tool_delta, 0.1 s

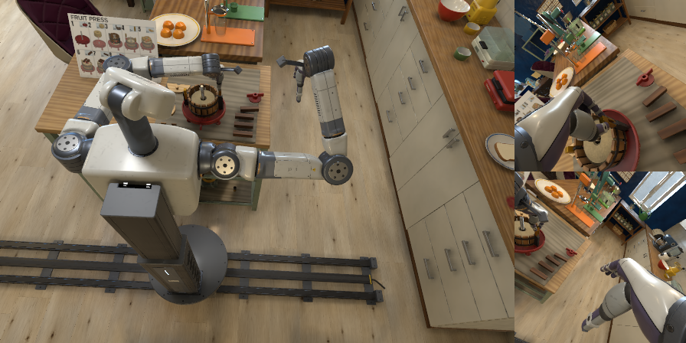R 203 737 800, 0 100 0, 1 0 100, 96, tips 15 -12 123, 21 106 124, 4 106 125, -13 107 122, -28 104 102. L -94 951 1010, 0 100 0, -5 0 -100, 3, tips 16 -34 125, 16 -58 126, 7 -44 65, -10 -42 57, -22 -41 52. Base. Camera 2023, 7 86 51, 100 -8 0

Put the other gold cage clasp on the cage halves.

R500500500 L500500501500500500497t501490497i502510497m500500501r500501501l500500500 B500500500
